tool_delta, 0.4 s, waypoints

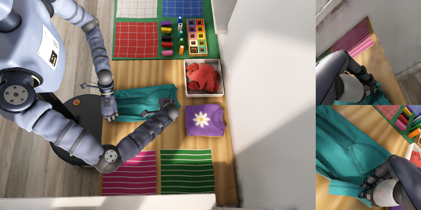R 34 1140 413, 1 99 -16, -10 16 98, 0, tips 14 41 125, 21 52 126, 3 50 126, -13 47 122, -28 49 109. L -236 1188 407, 2 99 -17, -9 17 98, 0, tips 14 -39 125, 21 -51 126, 5 -51 126, -12 -47 121, -28 -49 110. Base. Camera 1985, 1 93 37, 100 -1 0

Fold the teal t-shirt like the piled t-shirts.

R500536486513500500500t505534482i498481491m502490495r500500500l500500500 L500508496512500499500t505465482i497521490m499509495r500500500l500499500 B499500500
